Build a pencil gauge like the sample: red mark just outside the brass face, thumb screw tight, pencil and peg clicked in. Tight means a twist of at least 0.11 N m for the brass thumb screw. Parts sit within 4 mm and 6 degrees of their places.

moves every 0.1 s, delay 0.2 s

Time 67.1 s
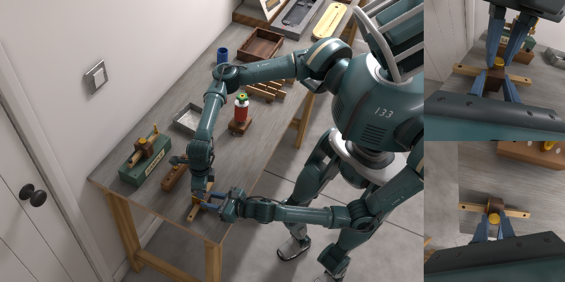C549 R493772425502600500518499598025e513709497 L496780423415534541543499590036e616763399

R501501500501558499500
R501501500501558499500
R501501499501554499500
R500501499501533499500
R500501499501512499500
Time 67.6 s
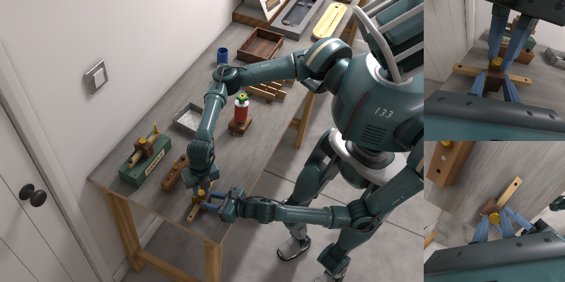C549 R493772426501600501596498528024e513711497 L496780423415534541543499590036e616763399

R500501499500502499500
hold
R500501500500498499510
R500501499500493499508
R500500499499484500500
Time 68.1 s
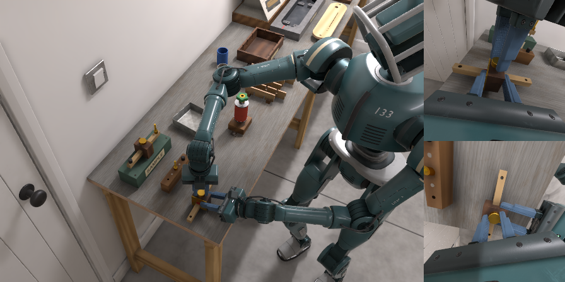C549 R493772426502600502600498498024e514711497 L496780423415534541543499590036e616763399

R500500500499467500500
R499500501499451500500
R499500500499444500500
R500500500500442500500
R500500500500442500500
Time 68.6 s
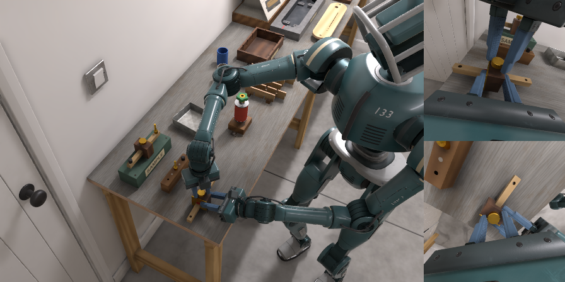C549 R493772425502600501589498545032e513711497 L496780423415534541543499590036e616763399

R500500500499442499500
R499500500499442499500
R499500500499442500500
R500500499499442500500
R500500500499442500500e499494500
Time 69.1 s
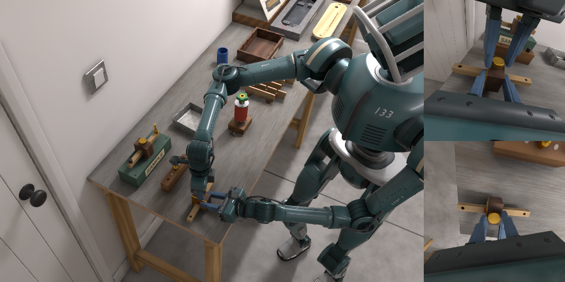C549 R493772426503600501500499600032e513710497 L496780423415534541543499590036e616763399

R500500500499442500500
R500500500499442500500
R500501500499442500500
R499501500499442500500
R499500500500442500500
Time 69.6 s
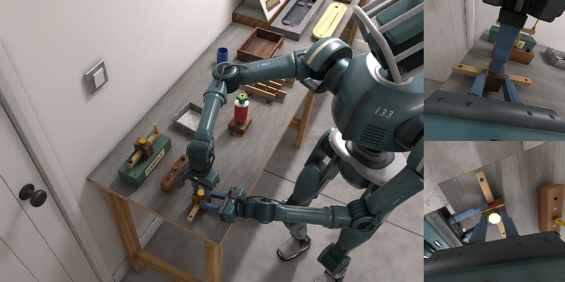C549 R493772425502600501410501545032e513708497 L496780423415534541543499590036e616762399

R500500500500442500500
R500500499499442499500
R500500500499443499500
R500500500499443500500
R500500500499442500500
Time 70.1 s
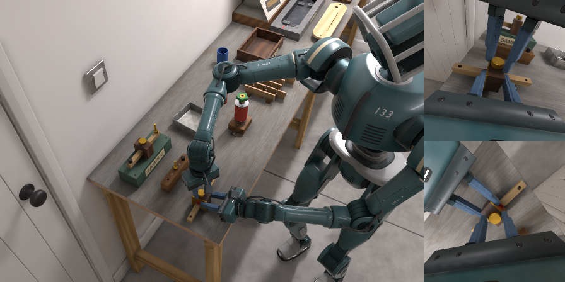C549 R493772425502600501420503440032e513707496 L496780423415534541543499590036e616762399

R499500500500442500500
R499501500500442500500
R500501500499442499500
R500500500499442499500
R500500500499442500500
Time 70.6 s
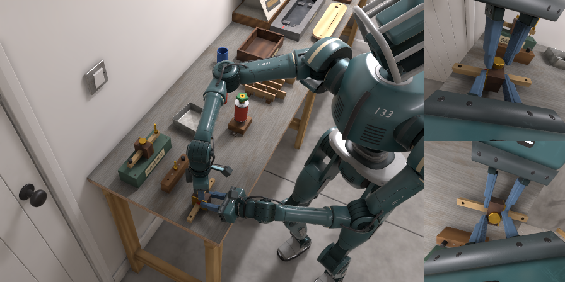C549 R493772425502600501517501401032e513706496 L496780423415534541543499590036e616762399

R500500500500446500500
R500500500500467500500
R500500499500488500500
R500501500
hold
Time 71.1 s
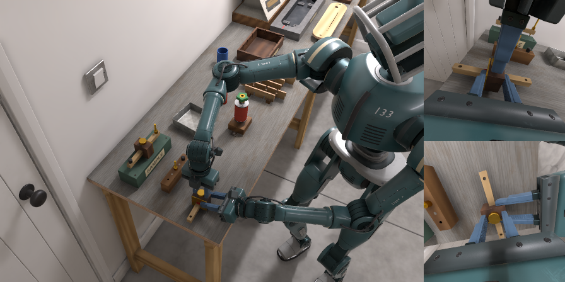C549 R493772425502600501590499456032e513706496 L496780423415534541543499590036e616762399

hold
hold
R500500500500507500486
R499500500500517500500
R499500500500534500500
R500500499501549500500e500498499
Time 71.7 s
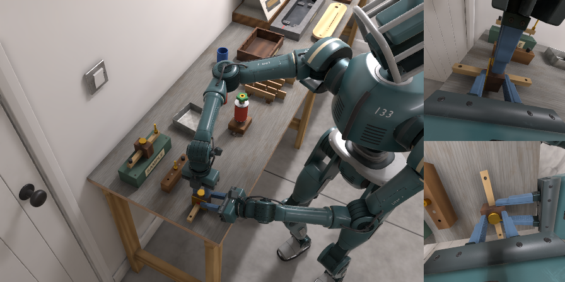C549 R493772425502600501589499454028e513706496 L496780423415534541543499590036e616762399

R500500500501556500500
R500500500501558500493
R500500500501558500504
R500500500501558500500
R500501500501558500500
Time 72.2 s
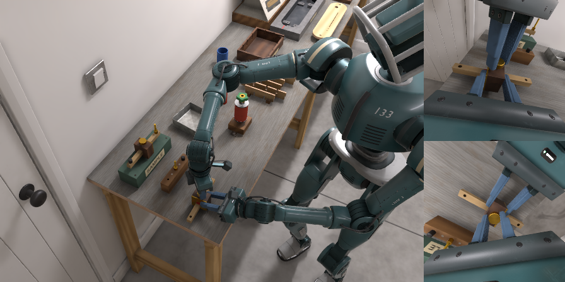C549 R493772425502600501521500402025e513706496 L496780423415534541543498590036e616763399

R500501500502558500500
R500501501502558500500
R500500501501558500500
R500500501501558499500
R500500500501558499500e500499498
